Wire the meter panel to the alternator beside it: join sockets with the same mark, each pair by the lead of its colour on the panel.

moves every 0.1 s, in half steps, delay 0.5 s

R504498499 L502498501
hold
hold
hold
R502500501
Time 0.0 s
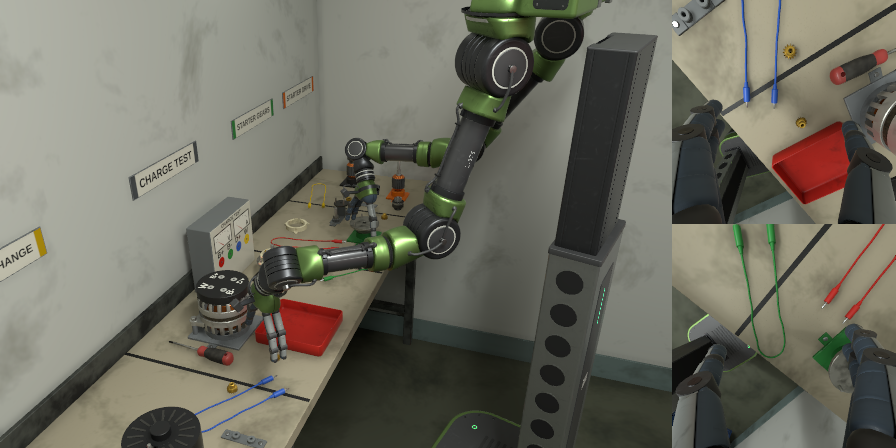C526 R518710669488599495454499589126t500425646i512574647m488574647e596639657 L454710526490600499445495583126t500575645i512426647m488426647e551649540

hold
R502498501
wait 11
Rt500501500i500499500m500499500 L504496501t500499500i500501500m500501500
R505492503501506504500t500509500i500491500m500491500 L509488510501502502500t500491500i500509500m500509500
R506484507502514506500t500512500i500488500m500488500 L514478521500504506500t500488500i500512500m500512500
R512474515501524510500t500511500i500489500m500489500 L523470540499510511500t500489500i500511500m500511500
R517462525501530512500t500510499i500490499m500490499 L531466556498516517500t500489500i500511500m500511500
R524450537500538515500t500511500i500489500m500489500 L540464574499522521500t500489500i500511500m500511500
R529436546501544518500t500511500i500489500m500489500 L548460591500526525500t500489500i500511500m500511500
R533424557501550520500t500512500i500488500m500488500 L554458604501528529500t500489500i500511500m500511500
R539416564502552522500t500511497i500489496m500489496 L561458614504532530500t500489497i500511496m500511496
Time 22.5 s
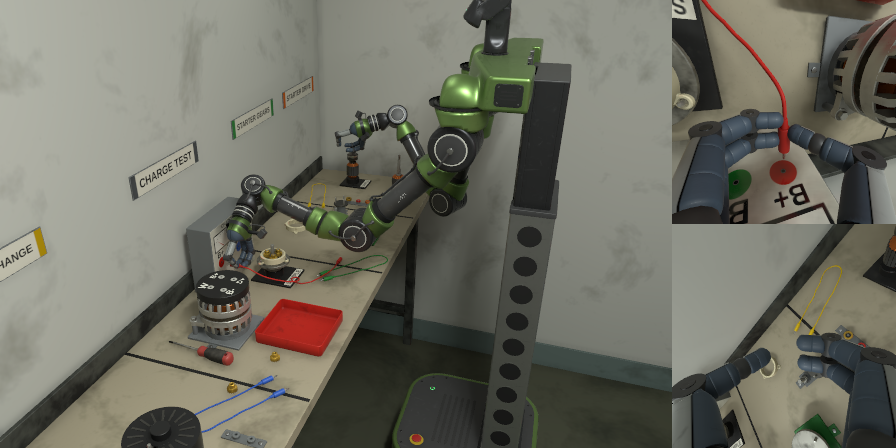C526 R503677765436570532574546549025t500478630i512521631m488521631e595708712 L425719619492596474459473413005t500512627i512491630m488489630e515687616

L492498502
L492498502
L492498502
L492498502
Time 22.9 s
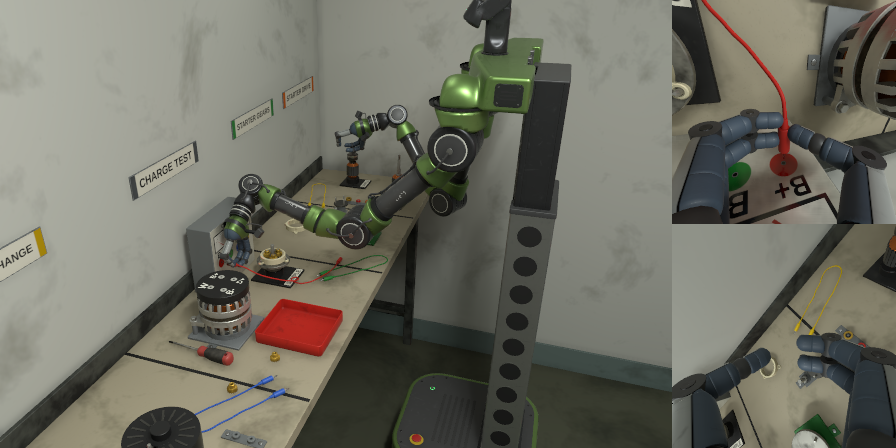C526 R503677765436570532574546549025t500478630i512521631m488521631e595708712 L422718621491596473458472414005t500512627i512491630m488489630e513685617

hold
hold
hold
L492498502t500490494i500509495m500510495
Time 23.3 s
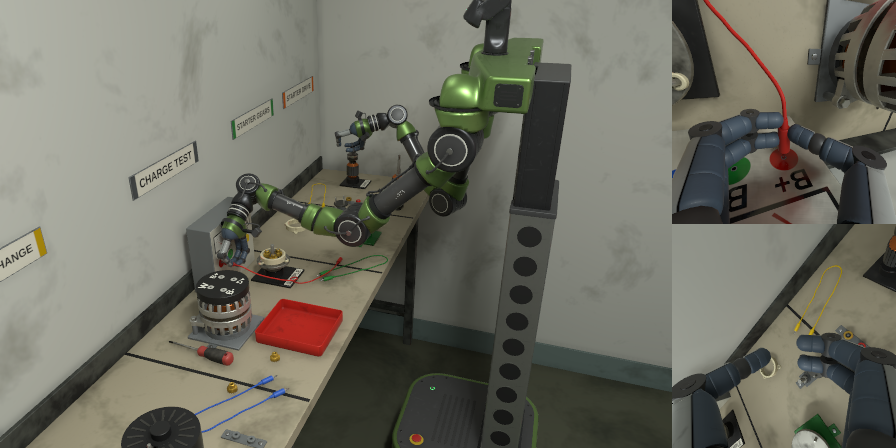C526 R503677765436570532574546549025t500478630i512521631m488521631e595708712 L420719621491596474458472413005t500512627i512491630m488489630e512684618

L487498505502500501500t500489494
L483496506503502503500
L481496507502502506500
L479496507502502508500m500511494
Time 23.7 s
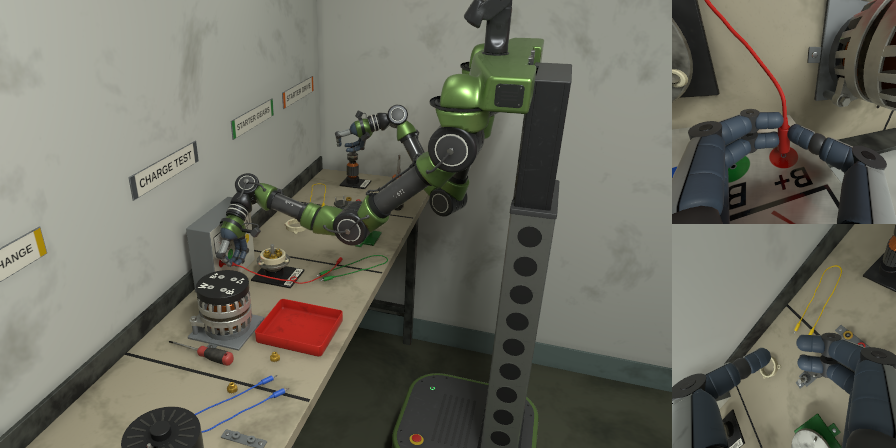C526 R503677765435570532574546549025t500478630i512521631m488521631e595708712 L420718622491596474458472413005t500512627i512491630m488489630e511683618

L478496510
L481496507501502504500
L481496507501502504500
hold
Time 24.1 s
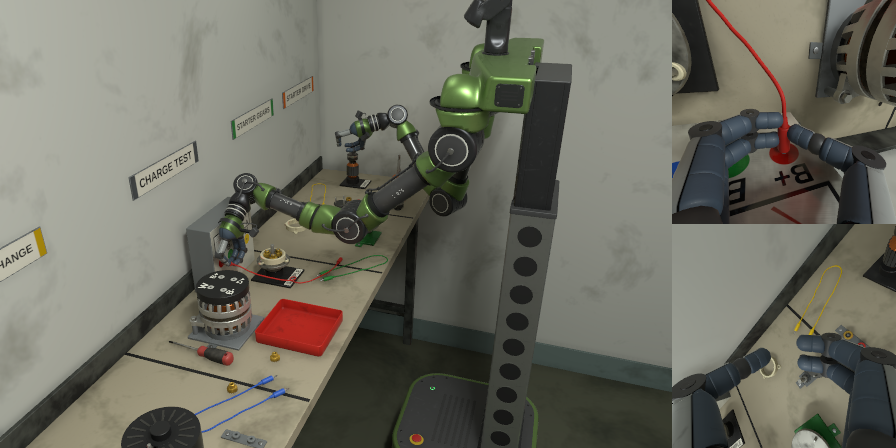C526 R503677764435570532574546549025t500478630i512521631m488521631e595708712 L418718622490596474458473413005t500512627i512490630m488489631e510682618

hold
L492496502
L498496501
L500496500
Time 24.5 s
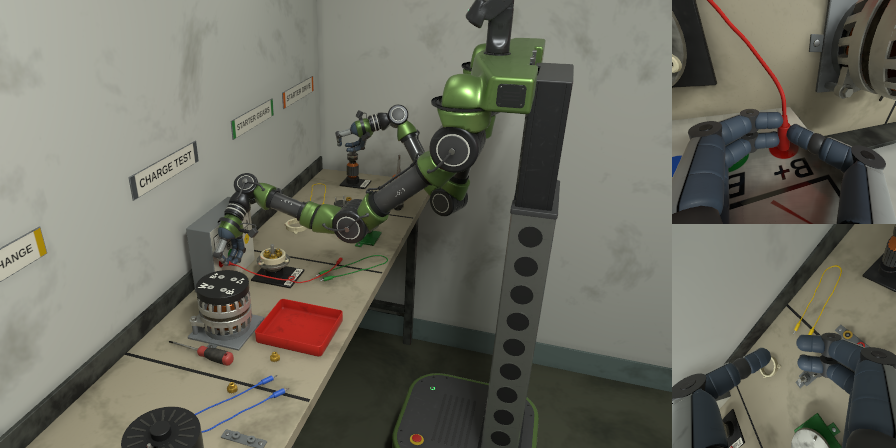C526 R504677764435569532574546549025t500478630i512521631m488521631e595708712 L417718623487596475458472413005t500511627i512490630m488489631e510681618

L502498499
hold
hold
hold
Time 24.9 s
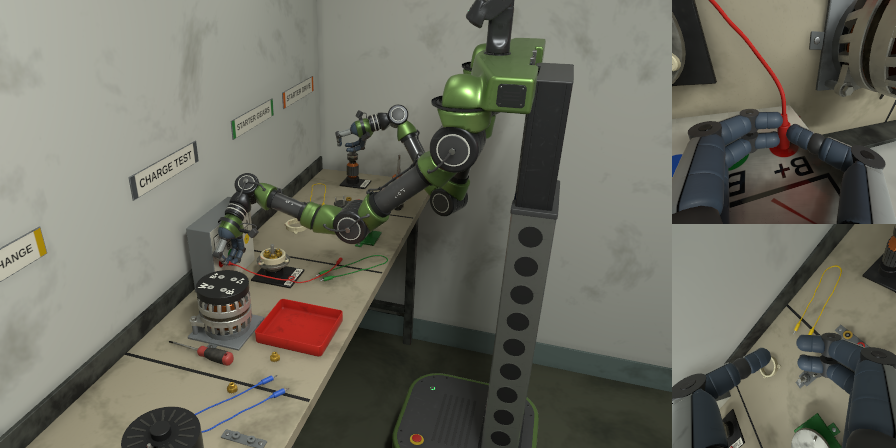C526 R504677764435569532574546549025t500478630i512521631m488521631e595708712 L417718623485596476458472414004t500511627i512490630m488489631e510682618

hold
hold
Lt500491495i500508496m500509495
Lt500499498i500501498m500501497
Lt500507501i500492500m500493499
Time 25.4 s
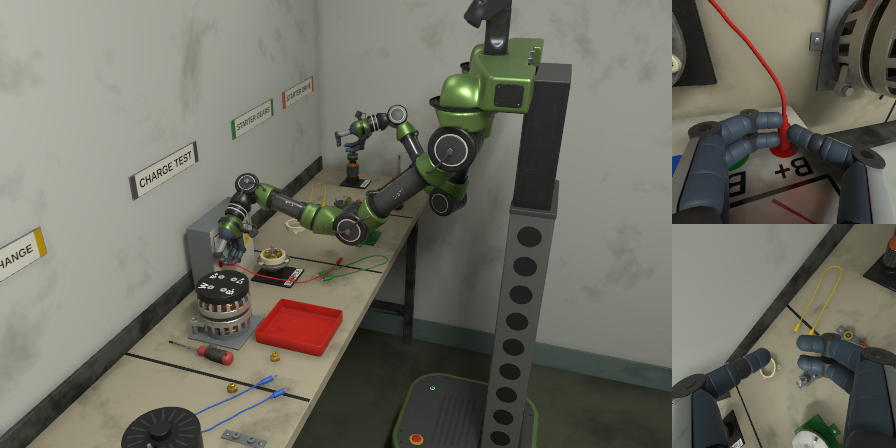C526 R503677765436570532574546549025t500478630i512521631m488521631e595708712 L417718623486596476458472414004t500511627i512490630m488489631e511683618

Lt500510502i500490500m500490500
L502498499t500510503i500489501m500490501
Lt500506502i500494501m500495501
Lt500502500i500498500
hold
L504490499
L511476501
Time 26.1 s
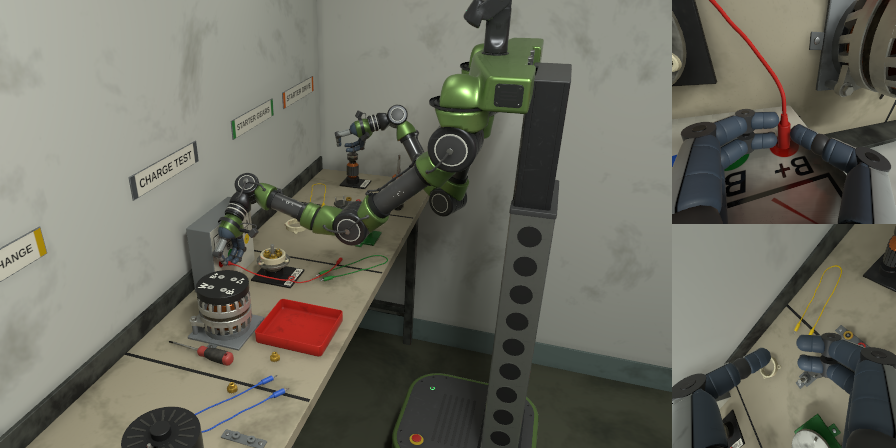C526 R503677765436570532574546549025t500478630i512521631m488521631e595708712 L417718623485596476458472414015t500517628i512485630m488484630e511683618

L520464505500502500500
L527458508501508502500
L539462515500520506500
L554472523499532511500
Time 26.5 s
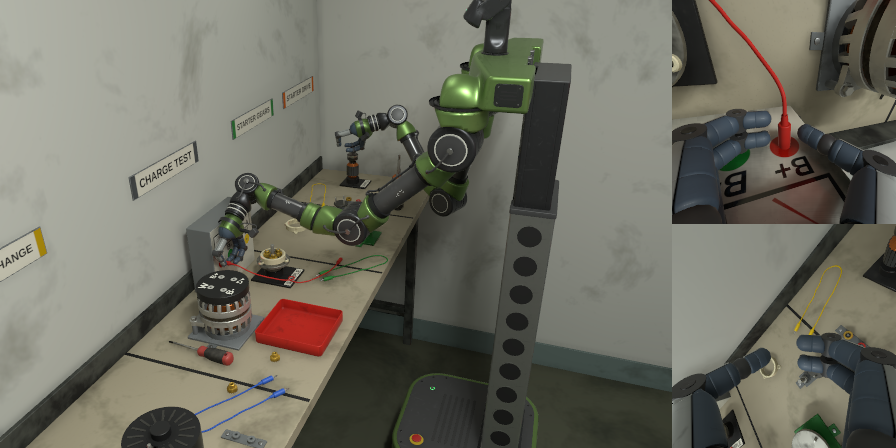C526 R503677765436570532574546549025t500478630i512521631m488521631e595708712 L417718623486596476458472414026t500522629i512479630m488479631e511683618

L570480531500542515500
L584486538502550516500
L594488542504554515500
L600492544506558515500
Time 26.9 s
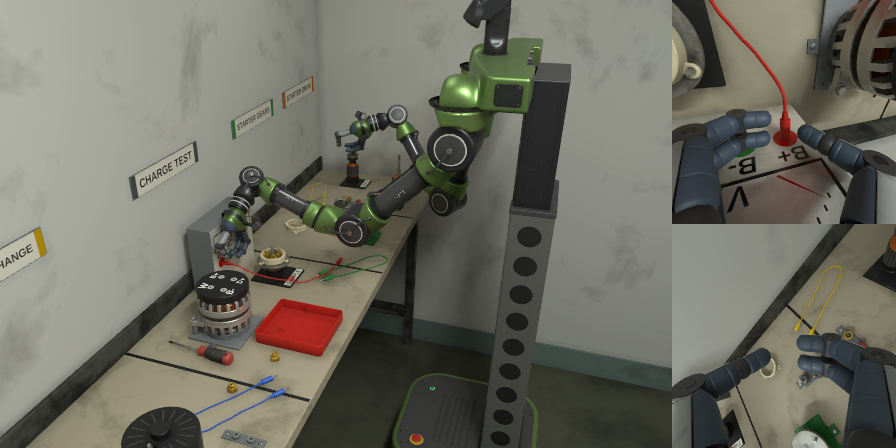C526 R503677765436570532574546549025t500478630i512521631m488521631e595708712 L420712624484596476456472415026t500522629i512479630m488479631e513684618

L602496544507562513500
L604502541510564508500
L604506541508566500500
L602512542507564494500
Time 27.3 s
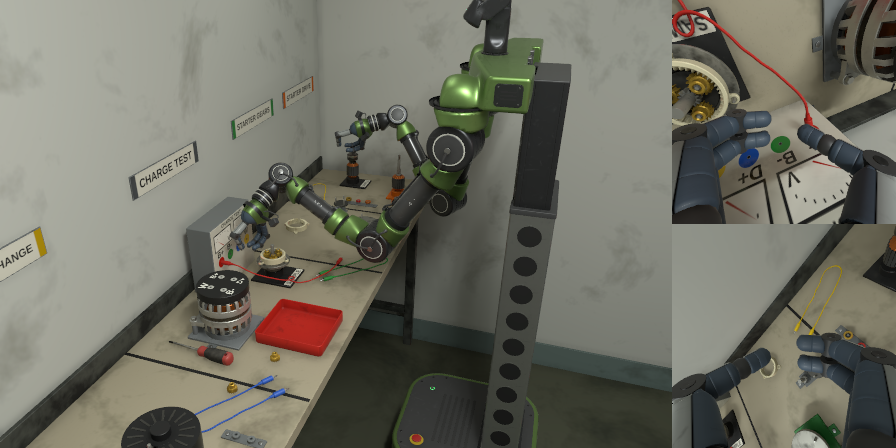C526 R503677765436570532574546549025t500478630i512521631m488521631e595708712 L430709629472594481440468427026t500522629i512479630m488479631e527696616

L602518542503562487500
L602524544499560480500
L605528545493558475500
L605534547487554474500
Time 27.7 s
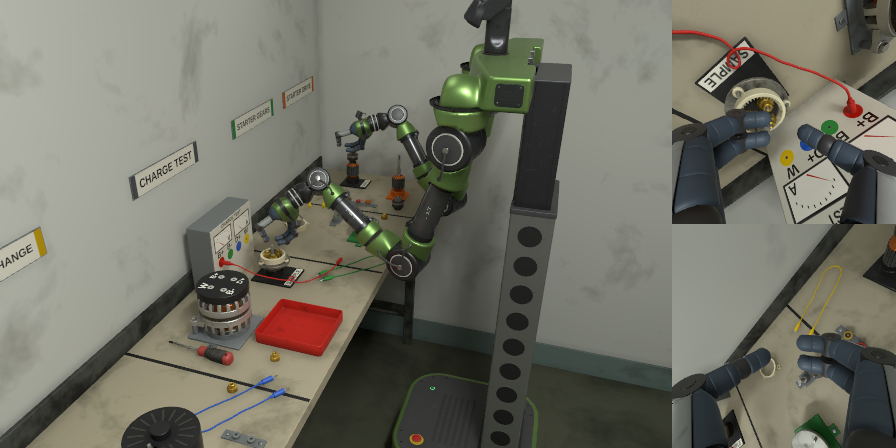C526 R503677765436570532574546549025t500478630i512521631m488521631e595708712 L451708639460592501417465457026t500522629i512479630m488479631e548706607

L603538548483548475500
L596538545482544478500
L587536541480538480500
L576534536481534482500
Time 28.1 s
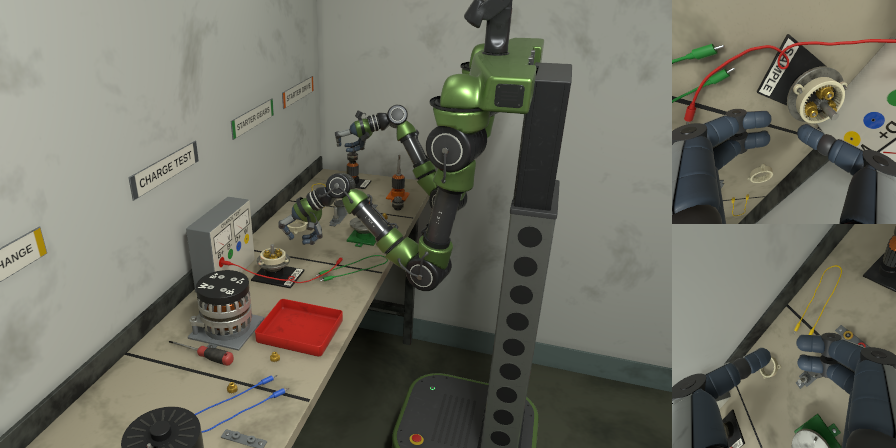C526 R503677765436570532574546549025t500478630i512521631m488521631e595708712 L467711646469594515405471487026t500522629i512479630m488479631e561710599

L559536530482528486500
L538538519487520489500
L521538509490512494500
L509534502495506497500
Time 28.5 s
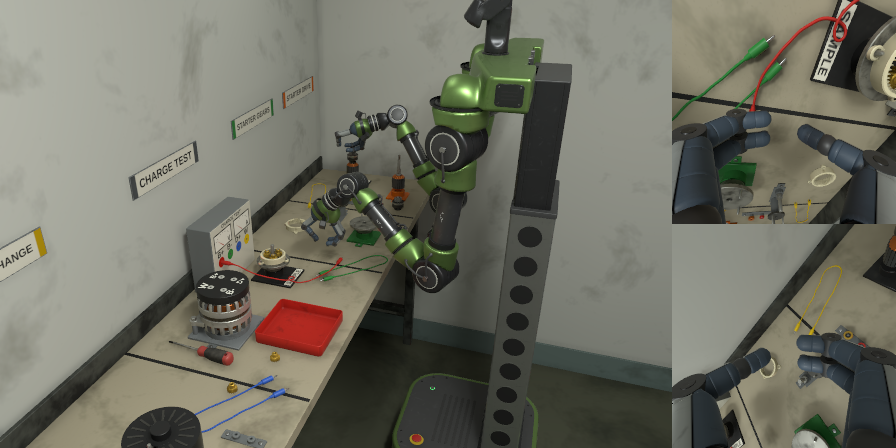C526 R503677765436570532574546549025t500478630i512521631m488521631e595708712 L486718655488599512403486520026t500522629i512479630m488479631e566710597

L504526499
L501514498
hold
hold
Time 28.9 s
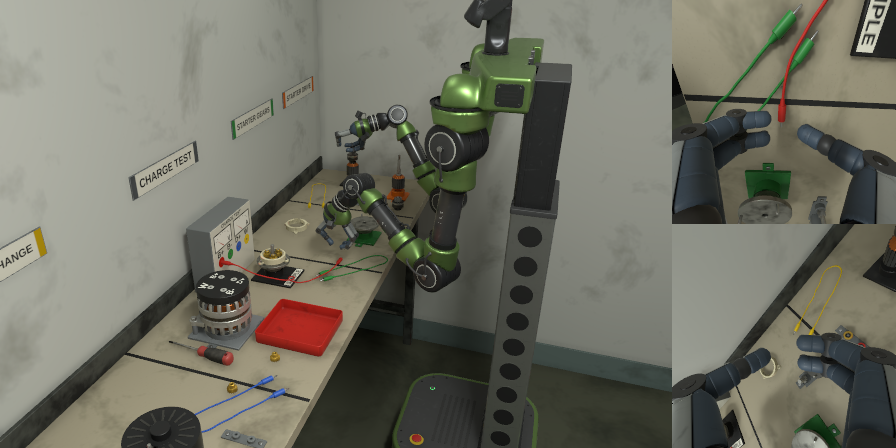C526 R503677765436570532574546549025t500478630i512521631m488521631e595708712 L498725661499600501408499540026t500522629i512479630m488479631e567710598

hold
hold
hold
hold
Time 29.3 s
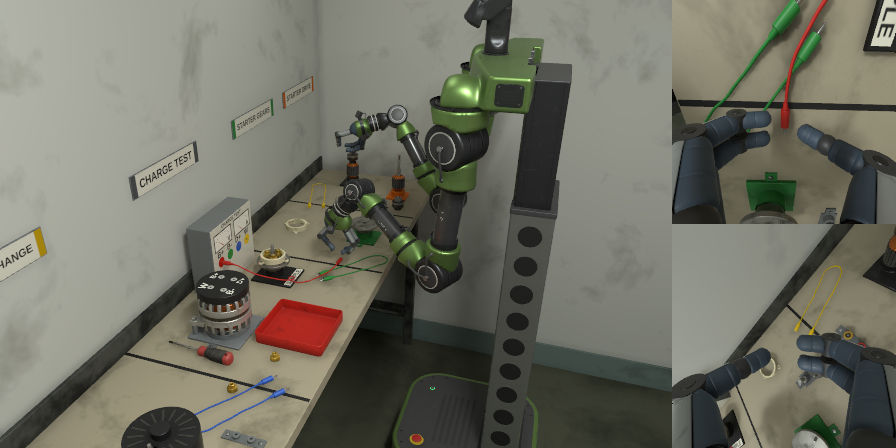C526 R503677765436570532574546549025t500478630i512521631m488521631e595708712 L499730661500600499409500541026t500522629i512479630m488479631e568710597

L498512501502504499500
L493524504502508499500
L493538506502510499500
L493542506500510500500
L497540503
L498532501
L501524498
L501520498
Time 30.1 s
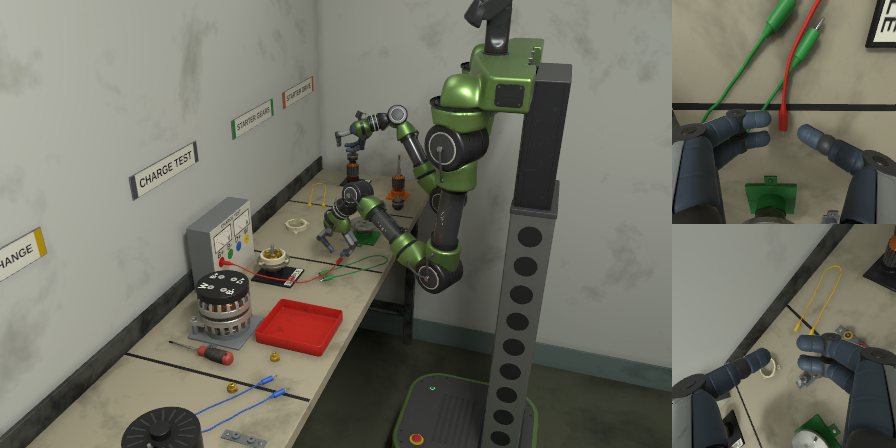C526 R503677765436570532574546549025t500478630i512521631m488521631e595708712 L498733662500600500410500544026t500522629i512479630m488479631e568710596

L501514498
L502510499
hold
hold
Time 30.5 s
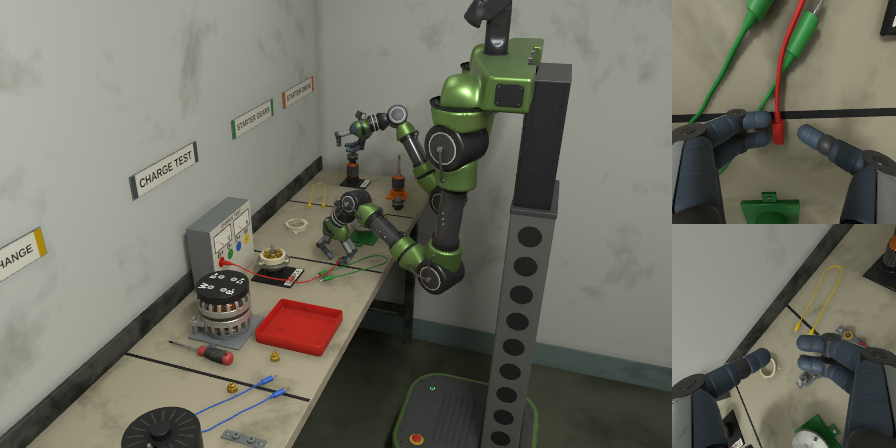C526 R503677765436570532574546549025t500478630i512521631m488521631e595708712 L497740663500600500412500547026t500522629i512479630m488479631e569710595

Li500501501
L501506498t500500501i500501502
hold
hold
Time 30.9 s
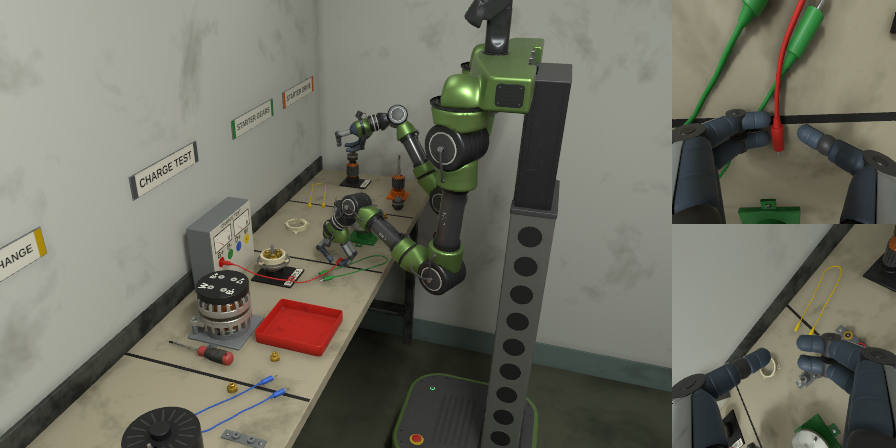C526 R503677765435570532574546549025t500478630i512521631m488521631e595708712 L497742663500600500412500547026t500522629i512479630m488479631e570710595

Lt500495501i500505501m500505500
Lt500495500
Lt500495500i500500501m500505500
Lt500495500i500499500m500505500
Lt500495500i500499500m500505500
Lt500495500m500505500
Lt500496501i500499501m500505500
Lt500499499i500501500m500502499
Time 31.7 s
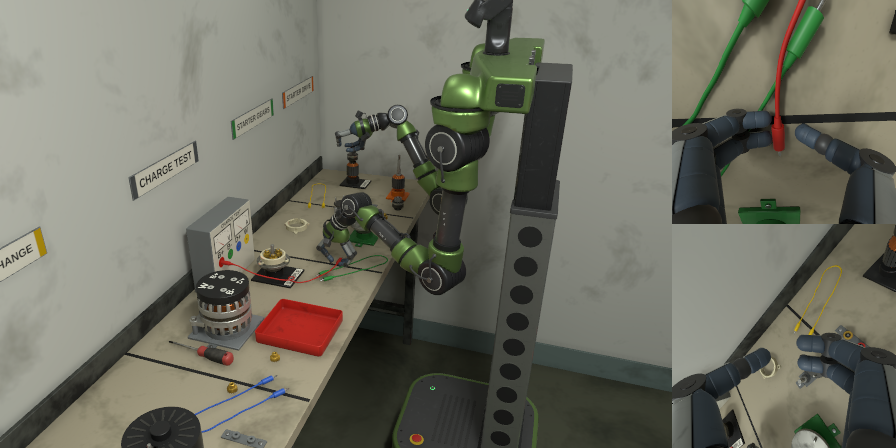C526 R503677765435570532574546549025t500478630i512521631m488521631e595708712 L497741663500600500412500547021t500518629i512480631m488482631e570710595

Lt500495497i500505499m500505497
Lt500491494i500509498m500508495
L501502498t500490494i500509498m500509495
L500494500
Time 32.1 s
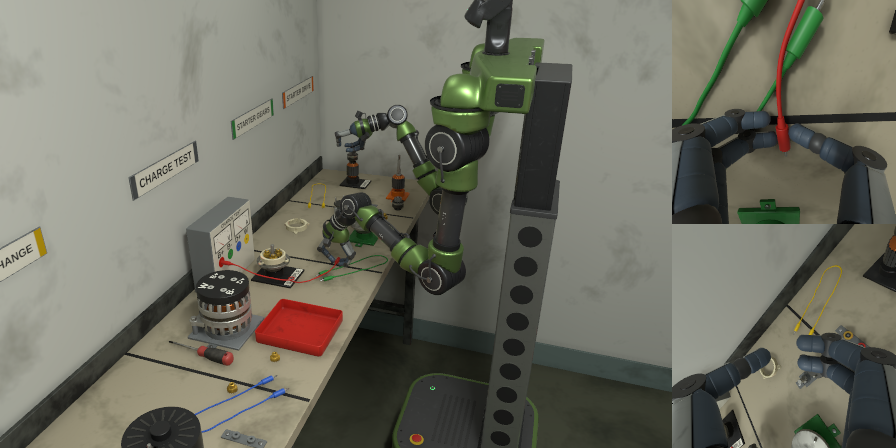C526 R503677765436570532574546549025t500478630i512521631m488521631e595708712 L497742663500600500412500547014t500513629i512478630m488487631e570710595

L500482500
L502468499
L501454498i500505498m500510495
L501444498
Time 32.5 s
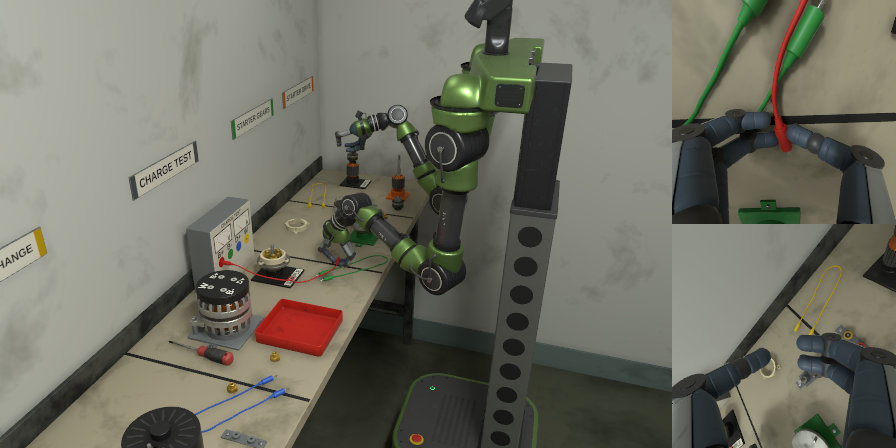C526 R503677765435570532574546549025t500478630i512521631m488521631e595708712 L497742663500600500412500547009t500510628i512480629m488488631e570710595

L501452498
L501472498
L501490498
hold
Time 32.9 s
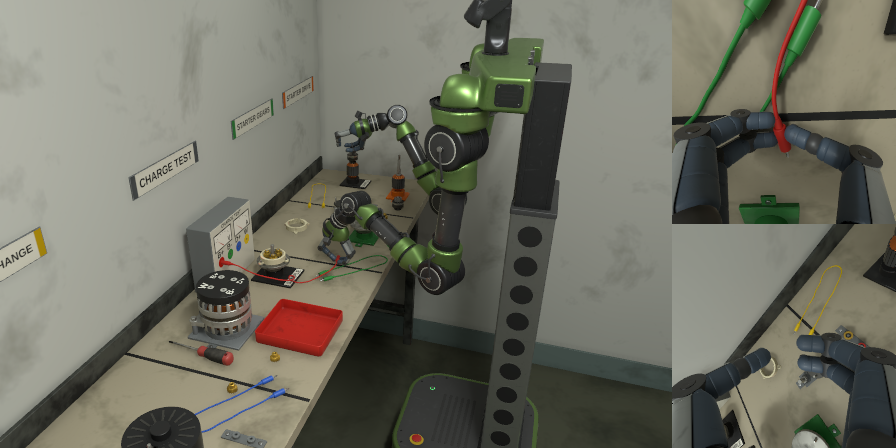C526 R503677765436570532574546549025t500478630i512521631m488521631e595708712 L497739663500600500412500547006t500509627i512484629m488488631e569710595

hold
L485516504500490500500
L469534508500480500500
L471548508500482500500
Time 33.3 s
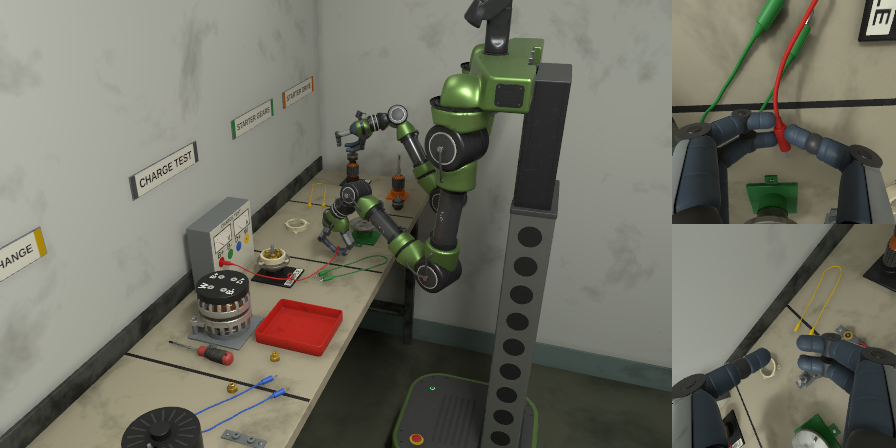C526 R503677765435570532574546549025t500478630i512521631m488521631e595708712 L497732663500600500412500547006t500509627i512484629m488488631e567710597

L485548504
L498538501
L503526497
hold
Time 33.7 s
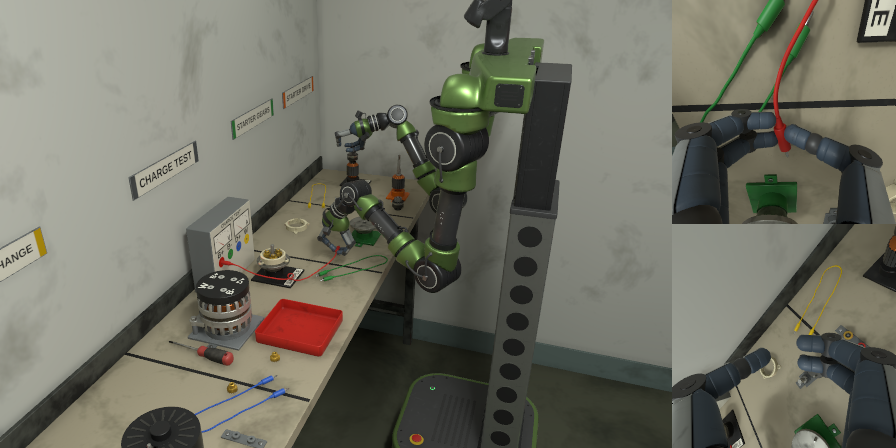C526 R503677765436570532574546549025t500478630i512521631m488521631e595708712 L496732663500600500411500546006t500509627i512484629m488488631e567710598

hold
hold
hold
Lt500497498i500502499m500506496
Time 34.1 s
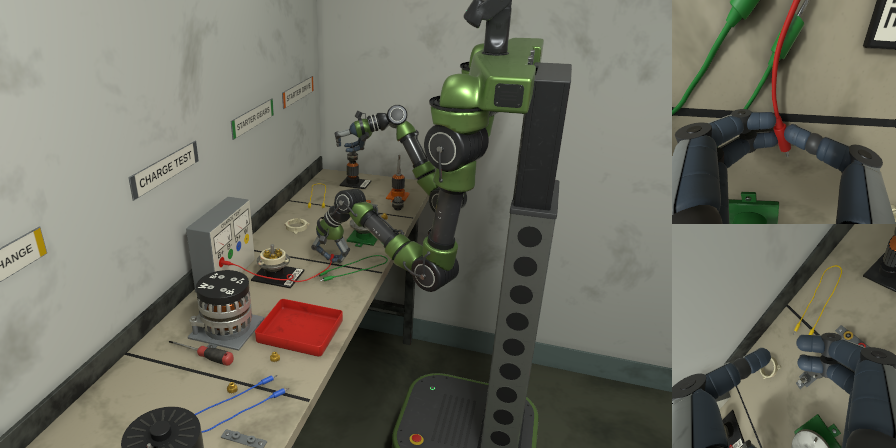C526 R503677765436570532574546549025t500478630i512521631m488521631e595708712 L492740664501600500408501538006t500509627i512484629m488488631e566710599

Lt500506501i500499501m500498499
Lt500512503i500496502m500492500
Lt500512503i500495502m500491500
Lt500509502
Lt500507501i500498500m500497500
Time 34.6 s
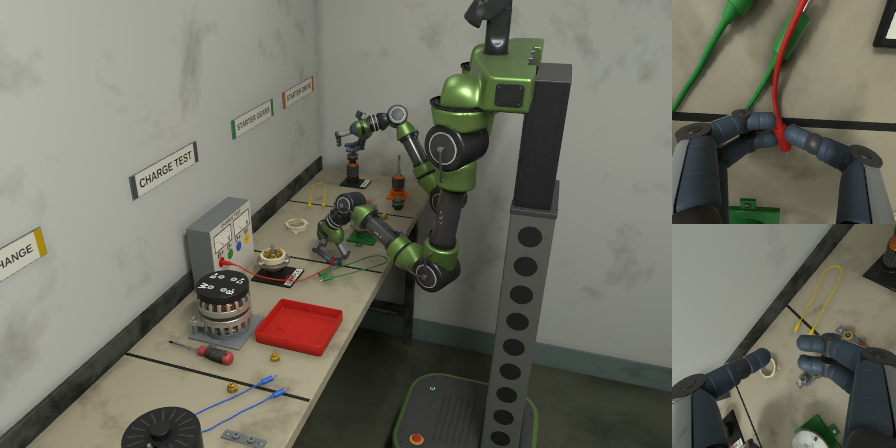C526 R503677765436570532574546549025t500478630i512521631m488521631e595708712 L493742664500600500408500538006t500509627i512484629m488488631e567710598

Lt500506501
hold
L500504500t500503502
L500508500
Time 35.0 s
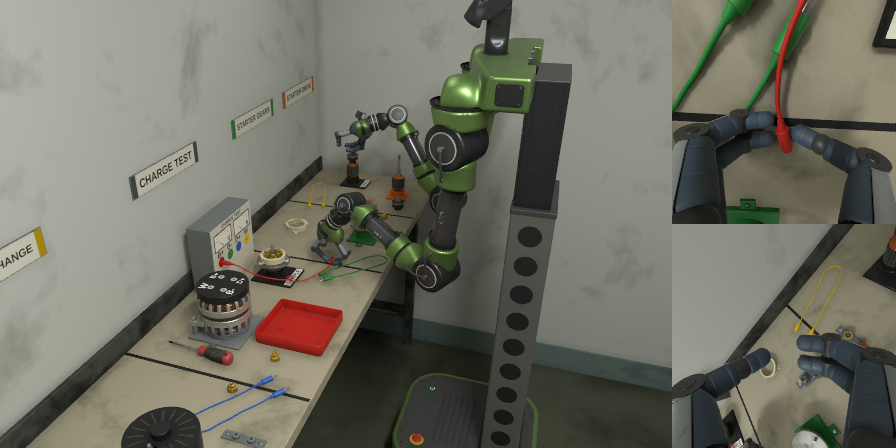C526 R503677765436570532574546549025t500478630i512521631m488521631e595708712 L493742664500600500408500538019t500518628i512481630m488482631e567710598

Lt500502502
hold
hold
L503502497t500502503
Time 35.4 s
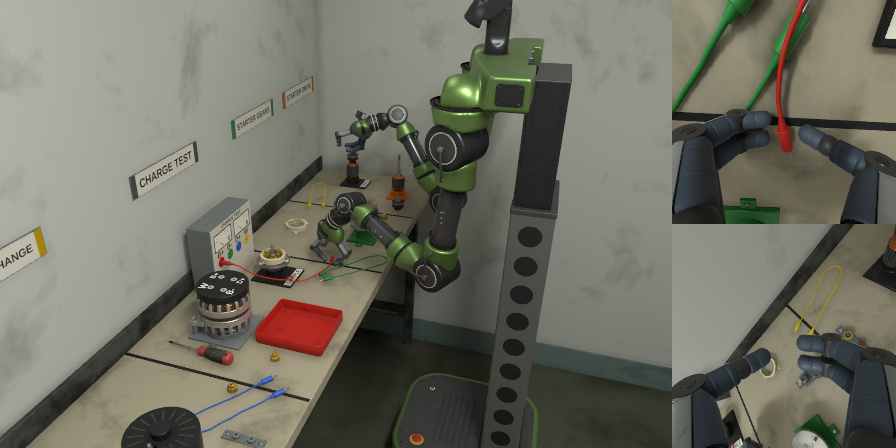C526 R503677765436570532574546549025t500478630i512521631m488521631e595708712 L493742664500600500408500538027t500523629i512479630m488479631e567710598

L503496497499496498500
L504496499500480500500
L504498499500464500500
L504504499500466500500
L502510499
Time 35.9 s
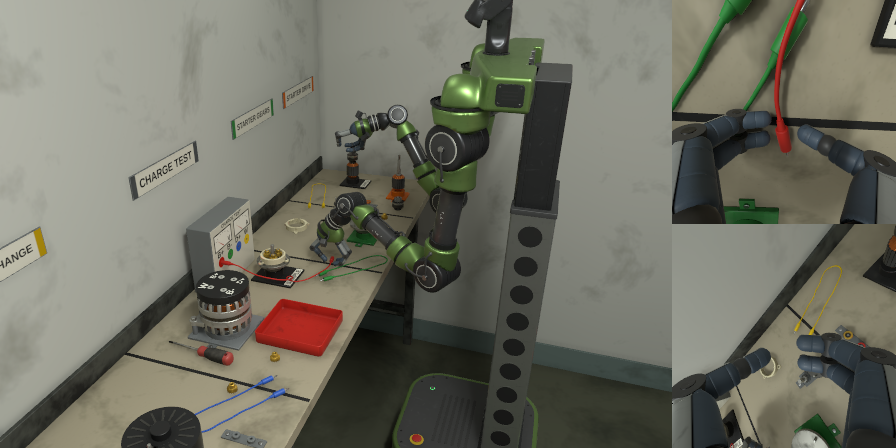C526 R503677765435570532574546549025t500478630i512521631m488521631e595708712 L492742664500600500408499538026t500522628i512479630m488479631e567710598

hold
Lt500500501
Lt500500501
hold
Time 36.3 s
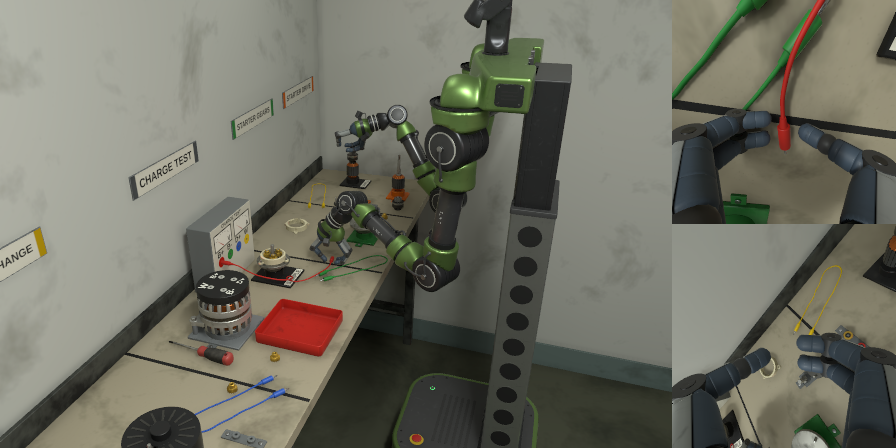C526 R503677765436570532574546549025t500478630i512521631m488521631e595708712 L493741664500600500403499525027t500523631i512479630m488479631e566710598

hold
L505508497t500495500i500505500m500505500
hold
Lt500495500i500505500m500505500
Lt500495500i500505500m500505500
Lt500495500i500505500m500505500
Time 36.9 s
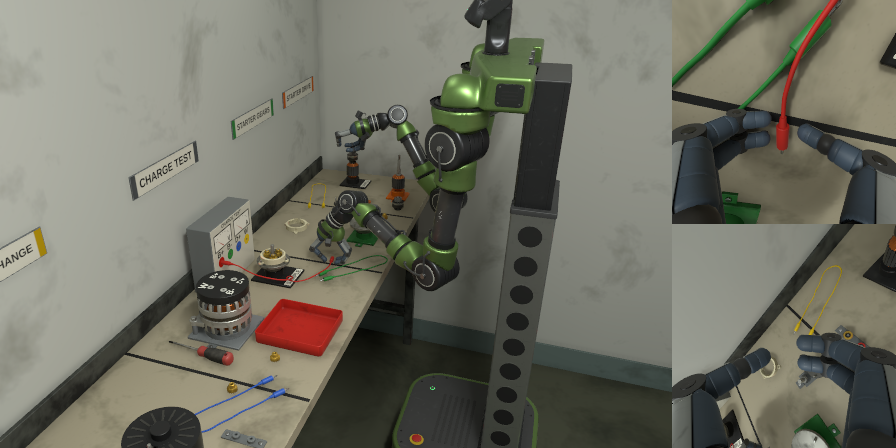C526 R503677765435570532574546549025t500478630i512521631m488521631e595708712 L492741665499600501402499520026t500522630i512479630m488479631e566710599

Lt500495500i500505500m500505500
Lt500496501i500505500m500505500
Lt500501501i500502500m500500499
Lt500497498i500502498m500503498
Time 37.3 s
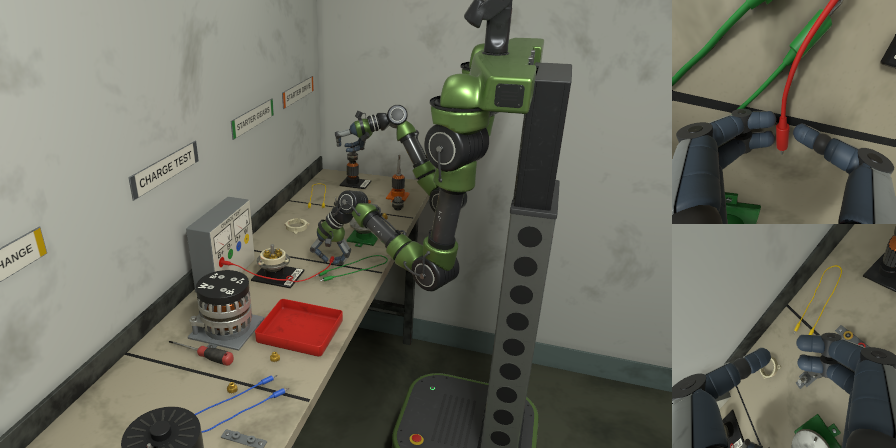C526 R503677765436570532574546549025t500478630i512521631m488521631e595708712 L492742665499600501402499520016t500518629i512484630m488484631e566710599

Lt500493495i500505496m500506496
Lt500490494i500507496m500509496
Lm500508496
L501498498
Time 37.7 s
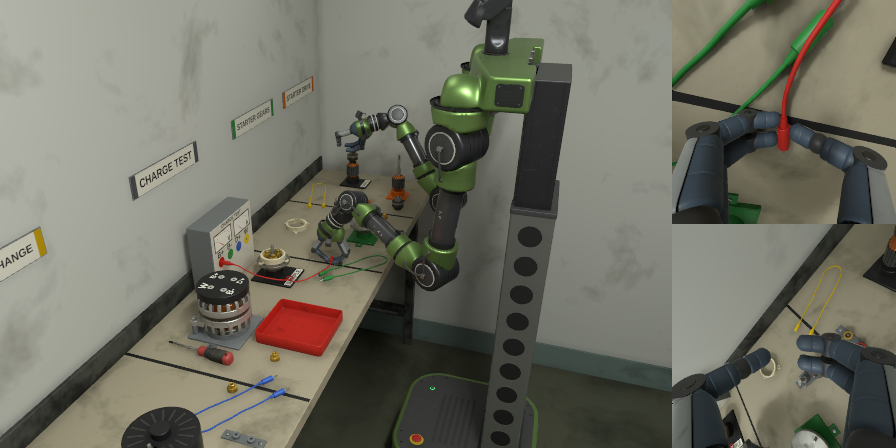C526 R503677765435570532574546549025t500478630i512521631m488521631e595708712 L493742664499600500402499520008t500514629i512489631m488488631e566710599

L501490498
L501478498
L501466498
L501456498
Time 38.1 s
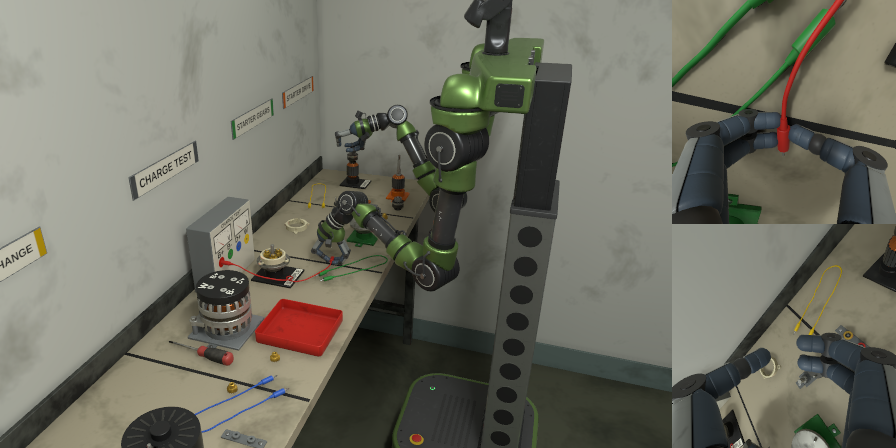C526 R503677765436570532574546549025t500478630i512521631m488521631e595708712 L493742664499600500402499520006t500512627i512490630m488488630e566710599

L501446498
L501452498
hold
hold
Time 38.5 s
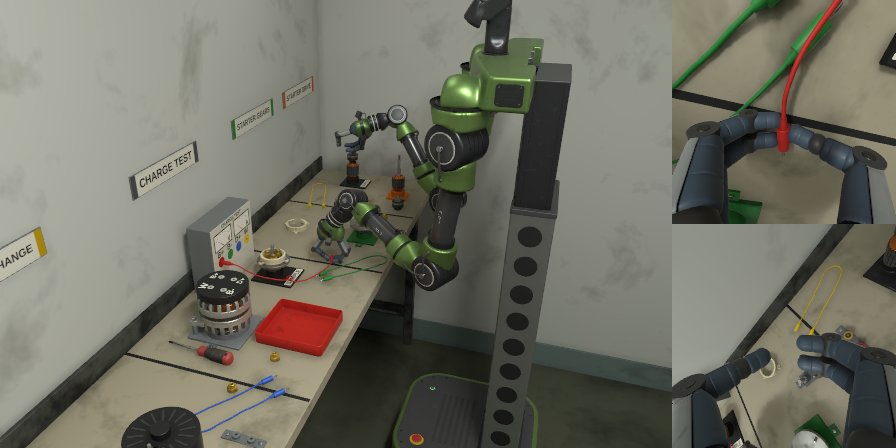C526 R503677765436570532574546549025t500478630i512521631m488521631e595708712 L493740664500600500402500520006t500512627i512490630m488488630e566710599

L501498498
hold
hold
L498490494508496500500
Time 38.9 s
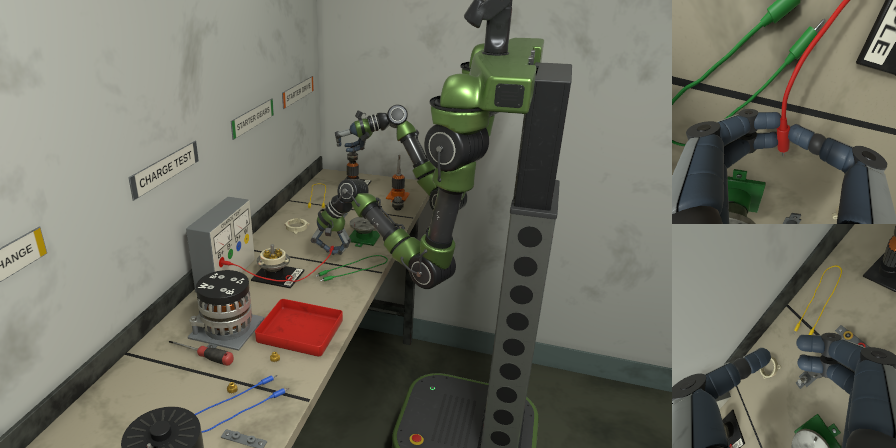C526 R503677765435570532574546549025t500478630i512521631m488521631e595708712 L493732664500600500402500520006t500512627i512490630m488488630e564710601

L496478491515492500500
L491468482527484499500
L487460472535478499500
L480452462546468501500
L476444457552462501500
L475442451556454500500
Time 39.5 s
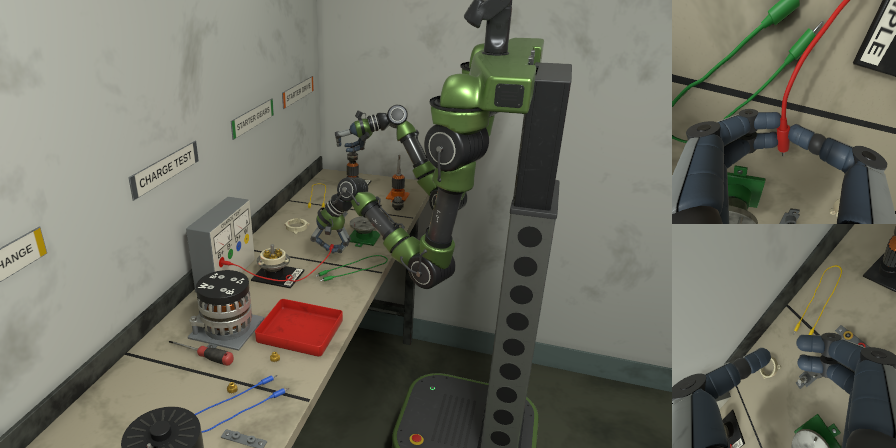C526 R503677765436570532574546549025t500478630i512521631m488521631e595708712 L493731664500600501402500520006t500512627i512490630m488488630e564710602

L474442449556448500500
L477448450555442498500
L480452454553438497500
L480458456550438493500
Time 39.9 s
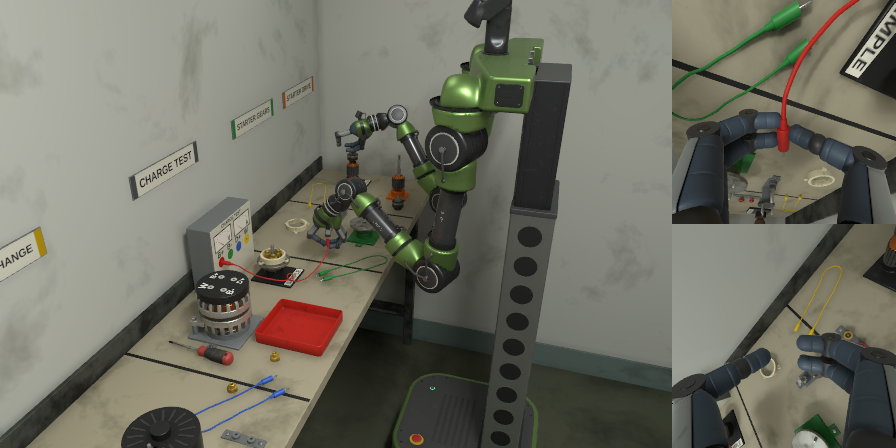C526 R503677765435570532574546549025t500478630i512521631m488521631e595708712 L489723659498597526400497503006t500512627i512490630m488488630e566710597

L481462457546438488500
L479468460545436484500
L480472462544436480500
L480476464543436476500
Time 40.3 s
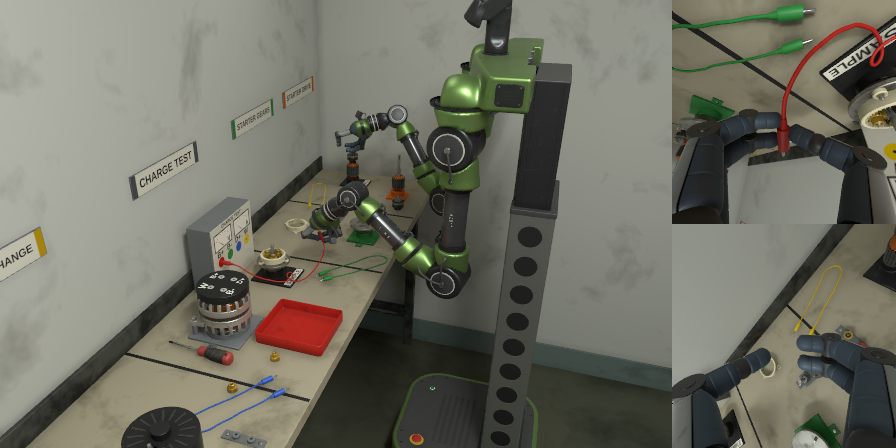C526 R503677765435570532574546549025t500478630i512521631m488521631e595708712 L484712651484582555405502469006t500512627i512490630m488488630e574711591

L480478462545438474500
L476480463546440470500
L473482461547442465500
L472484462548446463500
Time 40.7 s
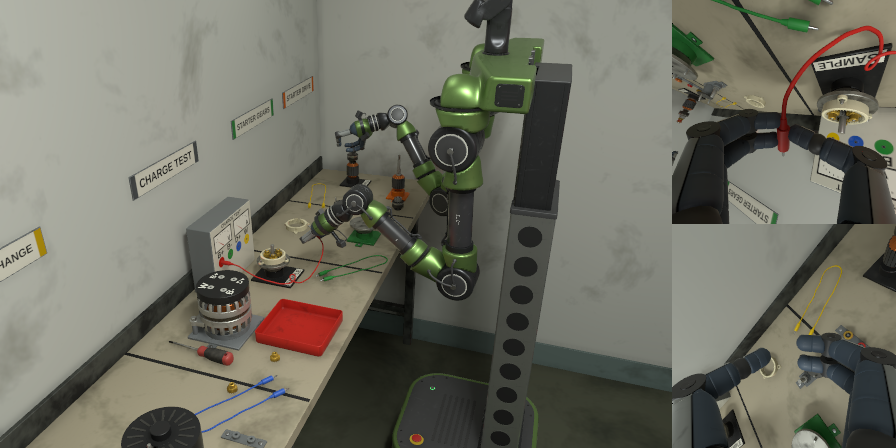C526 R503677765436570532574546549025t500478630i512521631m488521631e595708712 L480705644465566567425523438006t500512627i512490630m488488630e580710589

L469486460550448462500
L466488457552452462500
L462488456554454461500
L459488453556456463500
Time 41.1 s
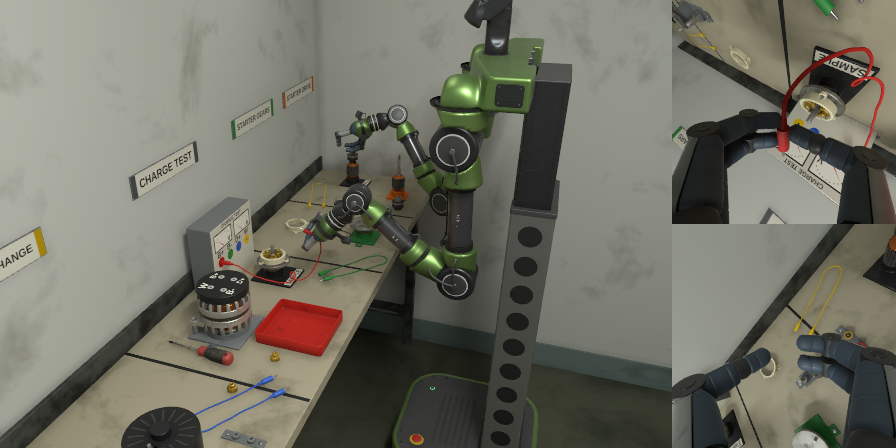C526 R503677765436570532574546549025t500478630i512521631m488521631e595708712 L476701638449553568458554427006t500512627i512490630m488488630e580710590

L456490451559458464500
L452488449561460466500
L447488448564460467500
L445488446564462469500
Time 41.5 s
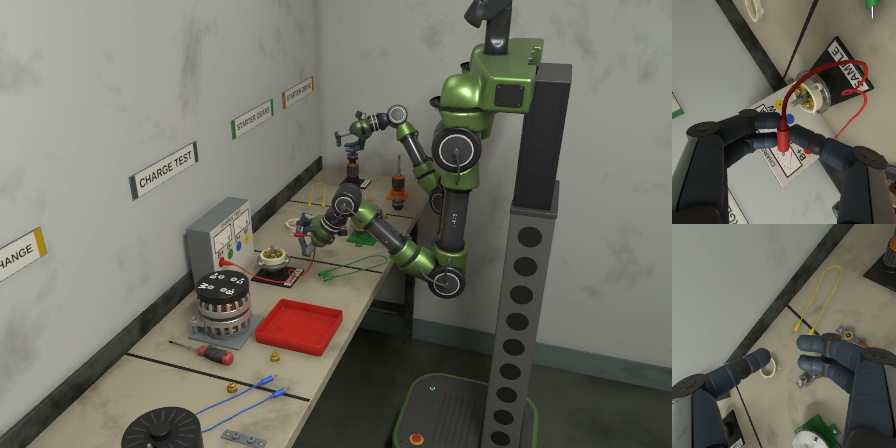C526 R503677765436570532574546549025t500478630i512521631m488521631e595708712 L470699631440546566493578438006t500512627i512490630m488488630e573711592

L442488445565462473500
L437486442566462475500
L434486438566462475500
L430484436564462477500
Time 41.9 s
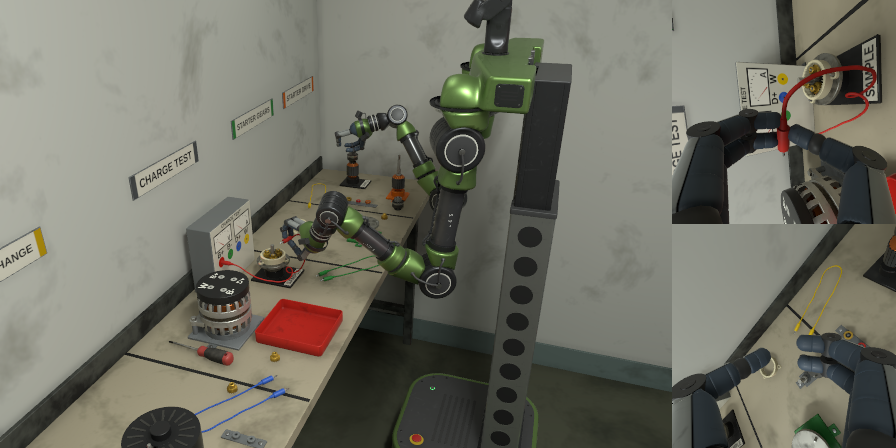C526 R503677765436570532574546549025t500478630i512521631m488521631e595708712 L460697622432536564529593478006t500512627i512490630m488488630e565710592

L428484436565460479500
L425482435565460481500
L425482435563460481500
L425480435561460482500
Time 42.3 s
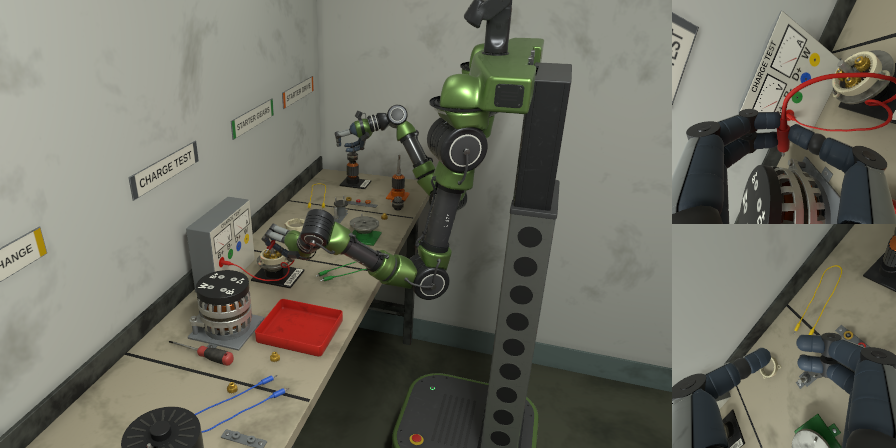C526 R503677765436570532574546549025t500478630i512521631m488521631e595708712 L450695613423525559544588519006t500512627i512490630m488488630e559709589

L429482440558462483500
L439484450552466485500
L450488459546468486500
L468496471538474488500
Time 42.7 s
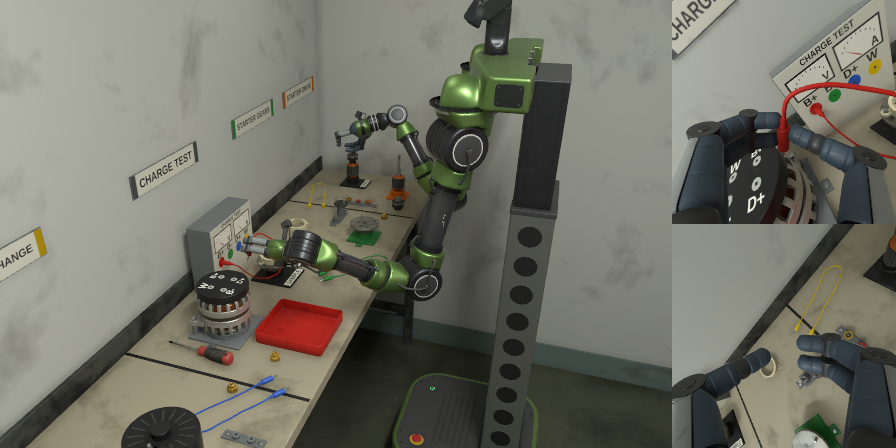C526 R503677764436570532574546549025t500478630i512521631m488521631e595708712 L437692601413515547544564563006t500512627i512490630m488488630e553708586

L481504484530478490500
L492516492519486495500
L499524498
L502520499
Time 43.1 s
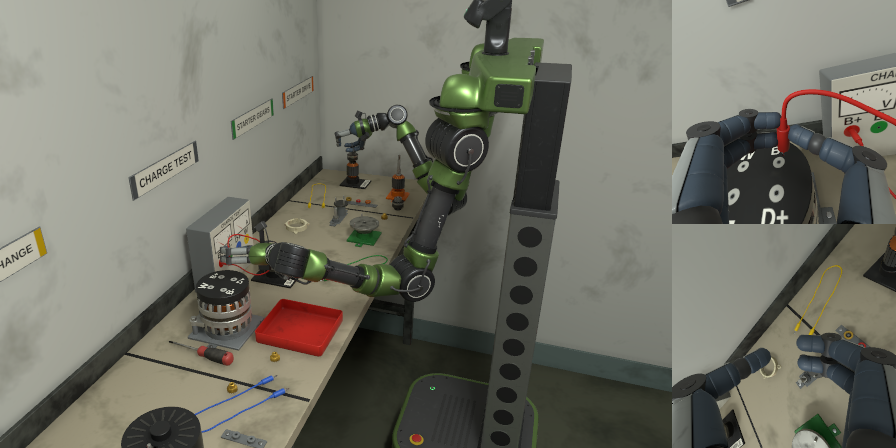C526 R503677764436570532574546549025t500478630i512521631m488521631e595708712 L423689590405511530532531590006t500512627i512490630m488488630e547707583

hold
hold
hold
hold
